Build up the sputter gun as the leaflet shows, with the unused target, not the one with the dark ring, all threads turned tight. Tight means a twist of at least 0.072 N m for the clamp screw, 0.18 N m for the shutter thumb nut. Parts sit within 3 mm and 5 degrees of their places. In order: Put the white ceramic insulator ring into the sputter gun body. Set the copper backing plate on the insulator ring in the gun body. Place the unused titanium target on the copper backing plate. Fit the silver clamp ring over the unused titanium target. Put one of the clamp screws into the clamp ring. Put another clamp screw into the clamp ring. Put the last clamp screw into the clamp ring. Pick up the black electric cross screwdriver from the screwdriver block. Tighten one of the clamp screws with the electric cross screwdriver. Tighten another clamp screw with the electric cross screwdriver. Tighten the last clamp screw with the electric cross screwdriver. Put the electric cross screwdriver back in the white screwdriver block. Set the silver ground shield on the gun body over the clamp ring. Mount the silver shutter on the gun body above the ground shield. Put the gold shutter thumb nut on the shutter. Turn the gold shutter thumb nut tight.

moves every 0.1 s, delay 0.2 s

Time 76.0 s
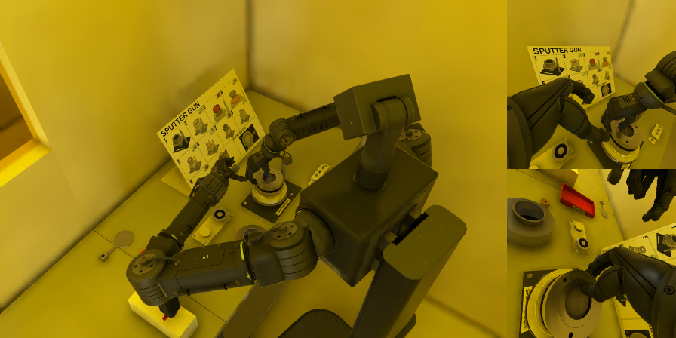C548 R504782490513599503403514478017t512525604i520555605m506555606r492536547l482535543e592722514 L486754476563564543556500417064t513499605i520422606m506422605r492466556l482467550e445720367

Rt500499500i499502500m500502500
Rt500499500i500502500m500502500
Rt500494499i500506500m500505499r500499501l500500501
R501500499500500501500t500488499i500510500m500509499r500498503l501498502
Rt500490500i500508500r500499505l500499503
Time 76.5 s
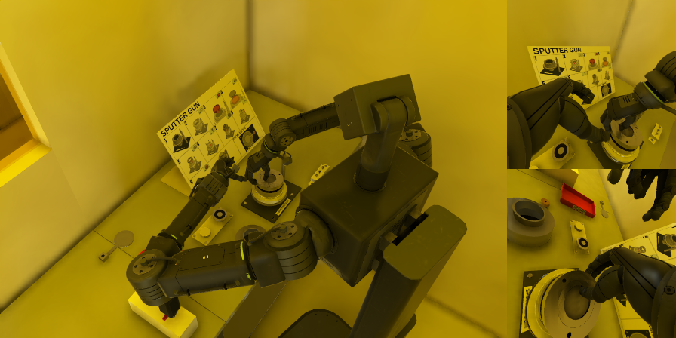C548 R504782490514599503403514478023t513522605i520558605m506557606r492536547l482535543e592722514 L486754476563564543556500417064t513499605i520422606m506422605r492466556l482467550e445720367

Rt500495500i500503500r500499504
Rm499501500l500500505
Rt500501500r500500502
Rr500500502
hold
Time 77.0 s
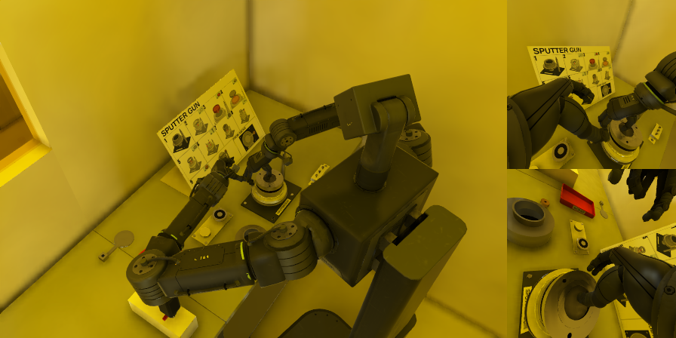C548 R504782490513599503403513478041t513512604i520566605m506566605r492534552l482533546e592722514 L486754476563564543556500417064t513499605i520422606m506422605r492466556l482467550e445720367

Rr500500502
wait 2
R503499497
R505499494
R506498491
R507498490
